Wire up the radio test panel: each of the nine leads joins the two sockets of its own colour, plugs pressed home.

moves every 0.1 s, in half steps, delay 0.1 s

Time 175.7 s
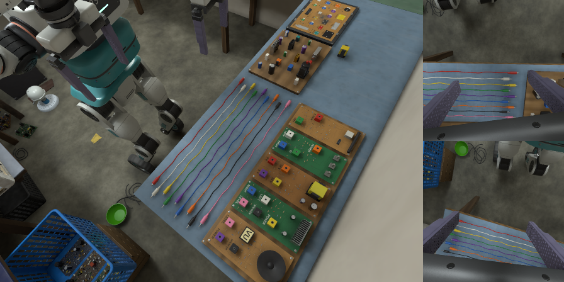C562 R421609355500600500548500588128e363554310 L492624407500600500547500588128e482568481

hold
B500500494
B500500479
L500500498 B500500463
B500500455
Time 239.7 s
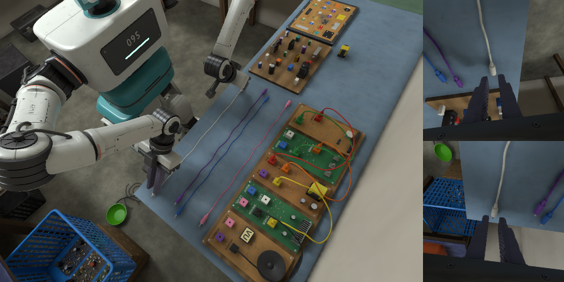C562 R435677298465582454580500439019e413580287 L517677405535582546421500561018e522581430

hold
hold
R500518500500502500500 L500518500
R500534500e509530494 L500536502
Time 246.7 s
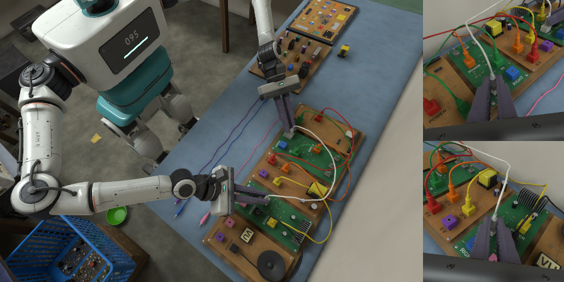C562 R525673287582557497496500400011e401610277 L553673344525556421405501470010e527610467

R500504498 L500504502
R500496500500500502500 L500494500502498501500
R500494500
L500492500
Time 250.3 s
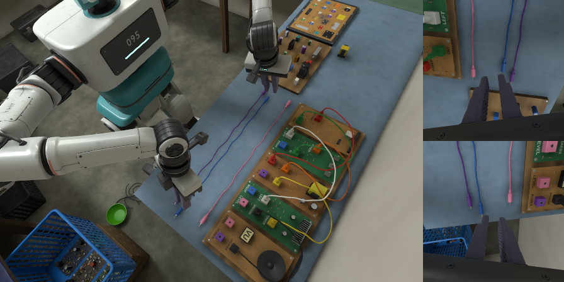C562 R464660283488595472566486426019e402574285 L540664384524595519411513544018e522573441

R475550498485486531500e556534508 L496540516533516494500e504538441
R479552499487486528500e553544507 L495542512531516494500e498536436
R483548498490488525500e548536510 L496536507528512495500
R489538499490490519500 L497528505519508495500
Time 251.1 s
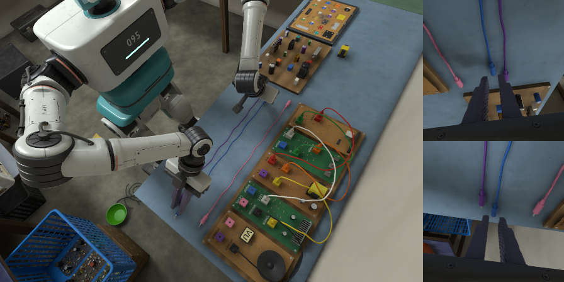C562 R457677282465582454579500439019e420584289 L538677388535582546421500561018e520583422

hold
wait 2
L500502500
hold
hold
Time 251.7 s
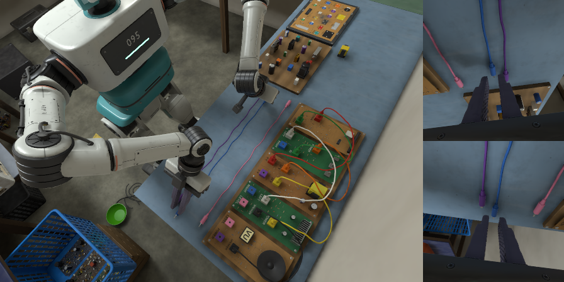C562 R457677282465582454579500439019e419584289 L538677388535582545421500561018e520583422

hold
R501518498 L500518500
R501534498500500502500e507530494 L500534500e505526495
R500536498e504536493 L500534498e510536498
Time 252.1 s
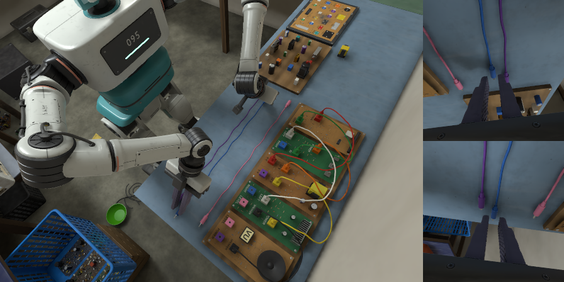C562 R457680281465582455579500439019e420585289 L538680388535582545421500561018e521584421

R500524500e500528492 L500522498e509532502
R500512500 L500512502e504516501
L500504502
hold
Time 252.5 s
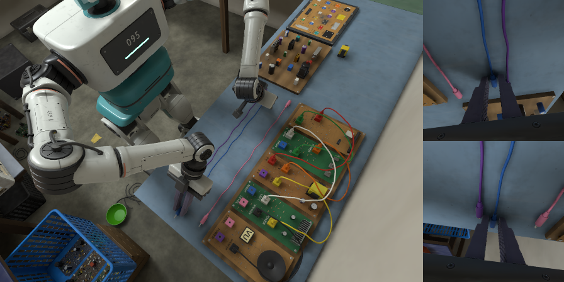C562 R457684281465582455579501439019e421591287 L538684388535582545421500561018e522590421

R500500500500500500482 L500500500500500502482
hold
hold
hold
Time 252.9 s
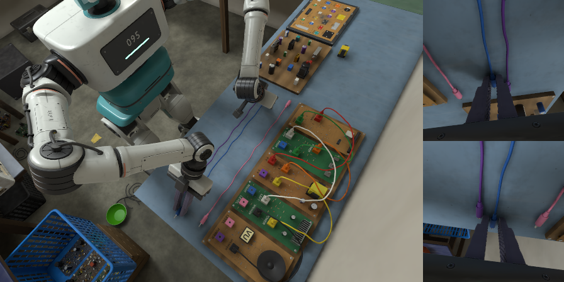C562 R457684281465582455579500439012e420591287 L538684388534582546421499561010e522590422

hold
hold
R500496500 L500496500
R502474501500500498500 L500472498
R505446503501502496500 L499446494496498499500
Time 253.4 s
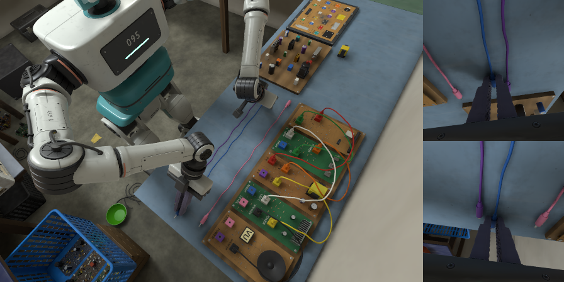C562 R457684281465582455579500439011e420591287 L538684388534582546421499561010e522590422

R508430508507508486500 L496430491484492502500
R513424511512514476500 L495426487472486505500
R518426512515516471500 L496426483469484506500
R522430513515516469500 L495430479467484506500
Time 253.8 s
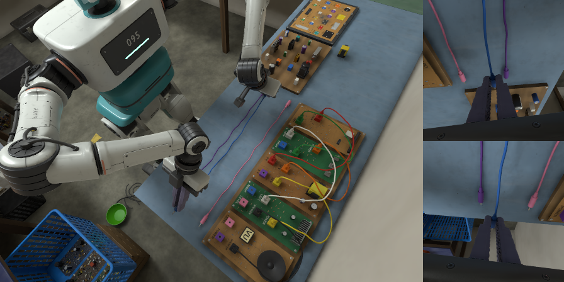C562 R459670283471587460576495435011e413583285 L538670386531587537418505556010e523582430

R524434514515516469500 L494434475467484506500
R529436517514516467500 L495436472467484506500
R532438521512516468500e458480496 L495438470467484506500
R536440520513516470500e465482499 L494440467467484506500e494482543
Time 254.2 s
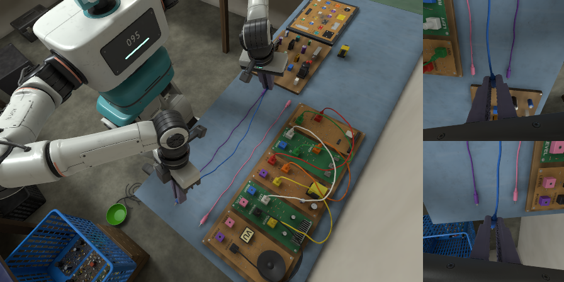C562 R464655286490596473565486425011e400579282 L536655381524596517411514543010e523576443

R540442521515516469500e468488498 L494444462467484506500
R546446517515516469500 L497446457467484506500
R551450516515514469500 L503450454467484506500
R555454515514516467500 L508454450465484507500
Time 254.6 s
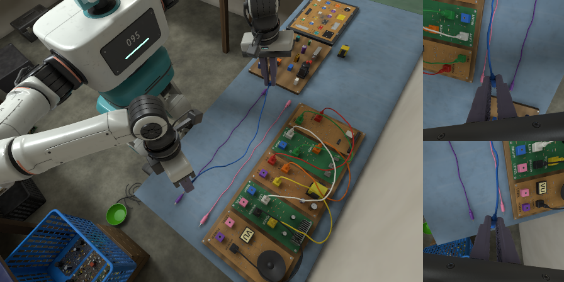C562 R473642291510598484551481416011e394575282 L535642372518598495406519528010e522573451

R561460511514516467500 L510460444465484507500
R564466508514516467500 L512468441467484506500
R569474505514516467500 L517476438466484505500
R573480502514516467500 L521480437464484505500
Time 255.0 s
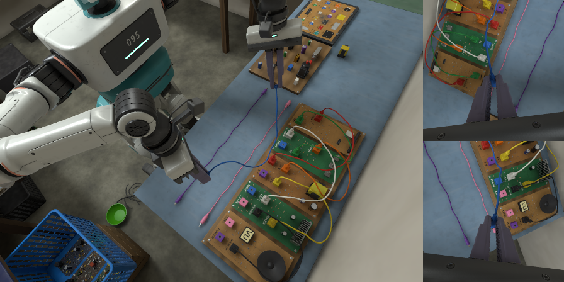C562 R486633293531595492536480409011e392576281 L537633361516595472402519511010e522575454

R574486500514514467500 L525484436464484505500
R576492497514514467500 L526490433467484506500
R576500497514516467500e509516496 L526500433467484506500e507518496
R574508500514516467500 L525510436464484505500
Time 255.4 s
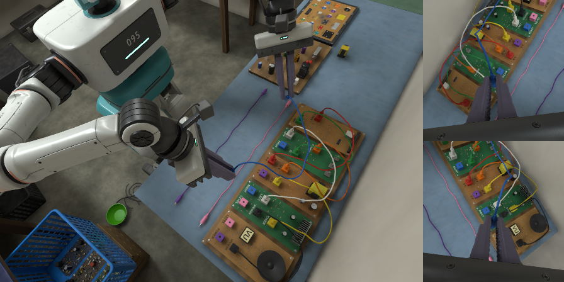C562 R502630293552585497520484403011e394580280 L543630346517585451401516494010e524579454

R566524500512516468500 L523526443464484505500
R554544501512516468500 L519544452466484505500
R532562502514516467500 L509560471466484505500
R510574506514516467500 L498572490466486505500
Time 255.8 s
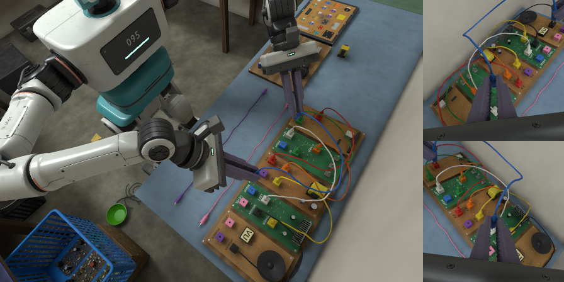C562 R516635293570571498505492400011e396586279 L548635334521571433403508479010e526585454

R495586512511510477500 L488586503474490504500
R490594511507506488500 L487594507484494504500
R491588506503502495500e497552495 L491586506e504556507
R493572506e500540498 L493570506e502540501
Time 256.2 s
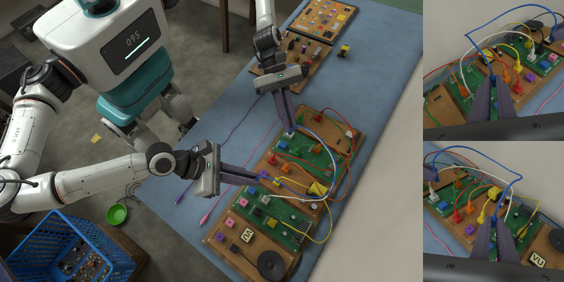C562 R517653295581558497496500400011e391600275 L546653333524558422405500470010e528599459

R495552503e504520499 L495552503e501532498
R496536501e500522502 L497538503e501524498
R498520500e500518500 L499520502
L500506500
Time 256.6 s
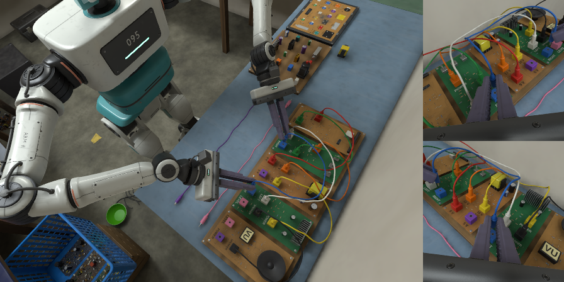C562 R516665296582557497496500400011e392606275 L545666334524557422405499470010e528606459

hold
hold
hold
R499506496 L504506501
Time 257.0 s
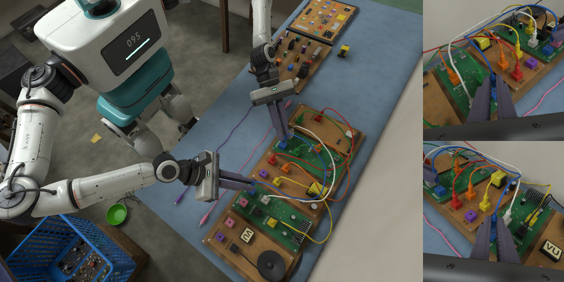C562 R515666296582558497496500400011e392607275 L545666334524557422405500470010e528607459

R499512494 L506512500
R499514494 L504514499
R501512498 L500512500
R502512500 L500510500
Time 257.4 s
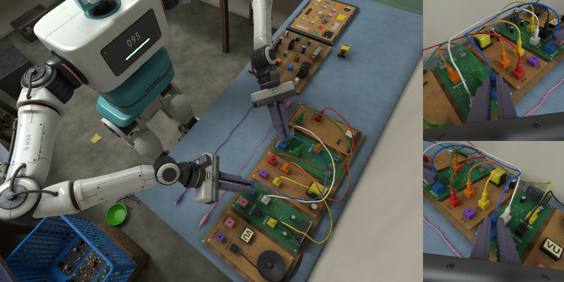C562 R515669295582558497496500400011e391609275 L545669334524558422405500470010e528608459

R500514500 L500514502
R498522499500502502500 L500526502502500500500
R496536501501502506500 L499542504507500502500
R494548500500500508500 L499548504509498502500
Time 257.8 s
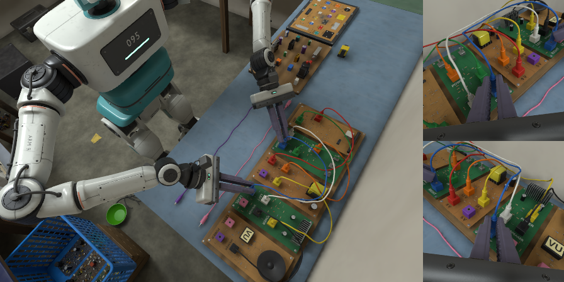C562 R515671295582557496496500400010e392611275 L545671334525557422405500470010e528610459

R494554500501500510500e513506503 L500558506509498504500e501506487
R494554500 L500558506e501502487
R494544500 L501544506e501502487
R496530499502500510500 L501530504509498504500
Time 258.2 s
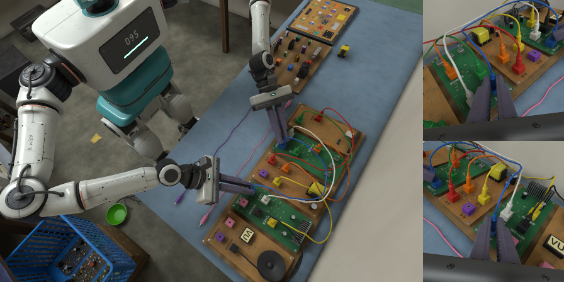C562 R515673295582556496496499400010e392612276 L545673334525556421405501470010e528612458

R498516499503500505500 L502514501505498503500
R500504500 L502504500
R500496500500502502500 L502494500502500501500
R500494500
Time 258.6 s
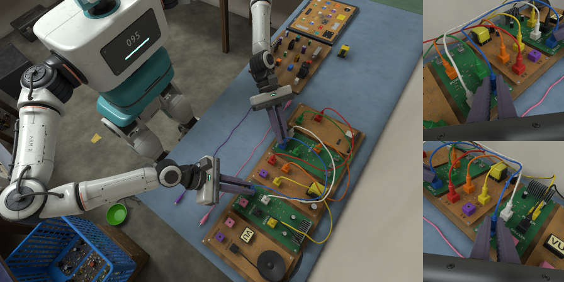C562 R515673295582558497496500400010e392612276 L545673334525557422405500470010e528612459

L502492500
hold
hold
R500494500500500498510 L502492500498500499510
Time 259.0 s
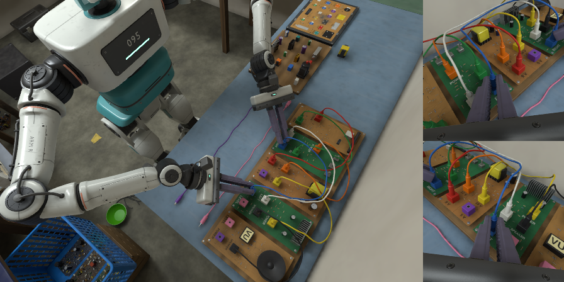C562 R515673295582558496495500400010e392612276 L545673334524558422405500470010e528610458

R500494500500500498508 L502492500498500499508
hold
hold
hold
hold
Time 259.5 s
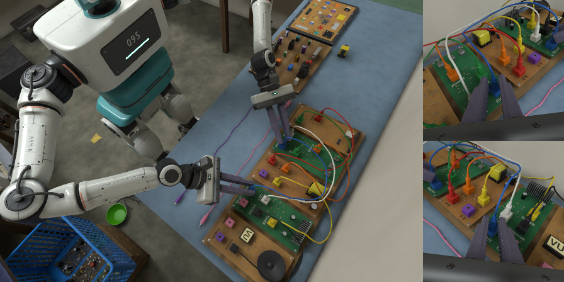C562 R516672295582557496496500400018e392612276 L546671334524557422405500470018e528610458

R488496501500500502500 L497496511
R469476502499498502500 L491476529502500500500
R457462501494494510500 L488460540510504498500
R455460501489490521500e485420500 L488458542524510496500e498466515
